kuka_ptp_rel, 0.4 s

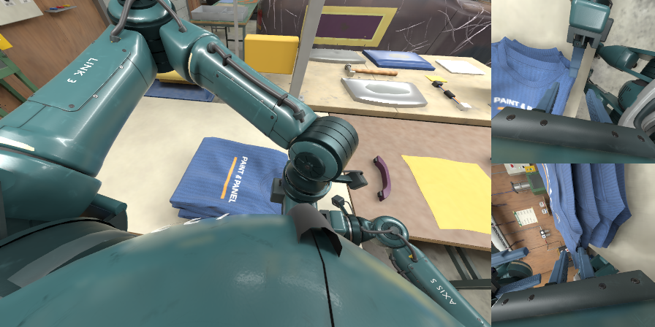R joints -1 42 -30 120 -75 61 -167, 261 -41 906, -16 95 -26, 5 -26 -96, 20. L joints 104 8 -99 123 98 -77 31, 255 -21 988, 0 1 -100, -99 -14 0, 51. Torso joints 419. Base. Head 18 52. Camera 101 23 1340, 59 19 -79, 31 -95 0

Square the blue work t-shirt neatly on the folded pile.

R: PTP_REL {A1 -1.66, A2 3.80, A3 4.75, A4 -1.03, A5 5.86, A6 2.76, A7 -3.55}
R: GRIP(39.9)
